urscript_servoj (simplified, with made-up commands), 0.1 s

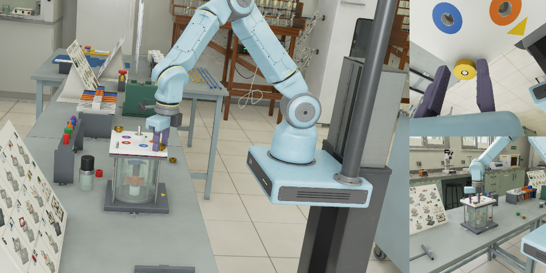R joints 5 37 35 108 -43 52 -113, 516 168 983, 0 0 -100, -56 -83 0, 38. Torso joints 566. Base. Camera 664 1474 1421, -19 -94 -29, -98 16 12
servoj([0.0815, 0.6409, 0.6077, 1.8870, -0.7513, 0.8989, -1.9764])
rq_move(120)
set_torso([0.566])
set_base([0.000, 0.000, 0.0000])

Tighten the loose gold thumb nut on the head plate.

servoj([0.1416, 0.6744, 0.6904, 1.8711, -0.8340, 0.9398, -2.3319])
